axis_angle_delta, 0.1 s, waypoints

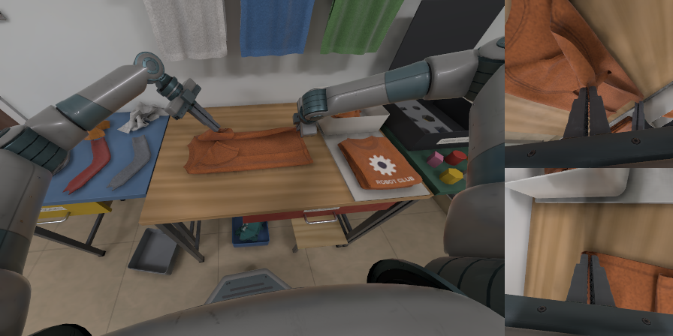R 688 -310 45, 57 -18 -80, -81 3 -59, 5. L 674 36 105, -11 -59 -80, 81 -52 28, 4. Base. Camera 130 -13 537, 60 -10 -79, -17 -99 0

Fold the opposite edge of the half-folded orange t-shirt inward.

right position: -0.9 0.0 -0.4; rotation: 0.47 -0.78 0.42 4.7; gripper: 0.7
left position: -2.7 0.2 -2.1; rotation: -0.15 -0.44 -0.88 11.3; gripper: 0.6
